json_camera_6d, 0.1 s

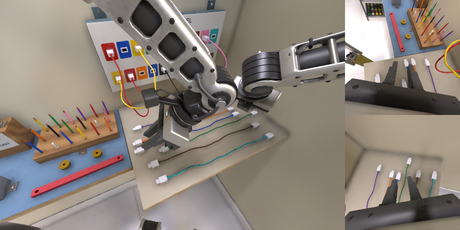R 247 -37 440, 39 20 90, 76 48 -43, 26. L -63 63 345, -66 52 55, -1 -73 69, 26. Base. Head 9 46. Camera 396, 0 -70 -71
{"right": {"position": [0.247, -0.037, 0.440], "rotation": [0.519, -0.854, -0.036, 0.762, 0.482, -0.432], "gripper": 0.026}, "left": {"position": [-0.063, 0.063, 0.345], "rotation": [-0.754, -0.447, -0.481, -0.006, -0.727, 0.686], "gripper": 0.026}, "base": [0.000, 0.000, 0.000], "head": [0.153, 0.796]}

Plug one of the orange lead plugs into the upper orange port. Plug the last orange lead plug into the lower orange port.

{"right": {"position": [0.245, -0.033, 0.483], "rotation": [0.604, -0.792, -0.091, 0.645, 0.552, -0.528], "gripper": 0.026}, "left": {"position": [-0.079, 0.071, 0.381], "rotation": [-0.738, -0.377, -0.560, -0.154, -0.713, 0.684], "gripper": 0.026}, "base": [0.000, 0.000, 0.000], "head": [0.151, 0.793]}
